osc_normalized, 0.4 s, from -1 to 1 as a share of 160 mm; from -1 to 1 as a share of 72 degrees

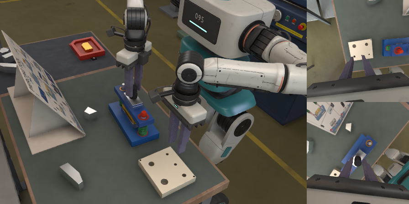R 431 44 1009, 0 0 -100, -90 -43 0, 38. L 440 320 1008, 0 0 -100, 0 -100 0, 33. Base. Camera 830 757 1634, -43 -64 -64, -85 52 7

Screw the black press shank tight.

[0.000, -0.002, 0.003, 0.004, -0.004, 0.650, 0.41, 0.000, 0.000, 0.000, 0.000, 0.000, 0.000, 0.49, 0.000, 0.000, 0.000]
